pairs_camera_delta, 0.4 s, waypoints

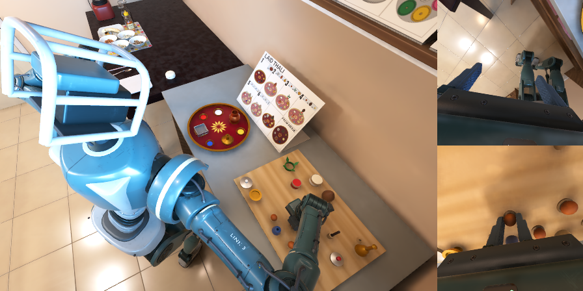R 286 298 781, 2 56 83, 45 73 -51, 25. L -455 -201 887, 1 57 82, 85 43 -31, 110. Base. Camera 848, -1 -57 -82

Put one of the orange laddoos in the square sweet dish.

R: position x=-38 y=-58 z=-6 rotation rx=+0.1 ry=+0.1 rz=+0.0 grip=-2 | L: position x=+0 y=+0 z=+0 | base forward=+0 left=+0 turn_left=+0.0
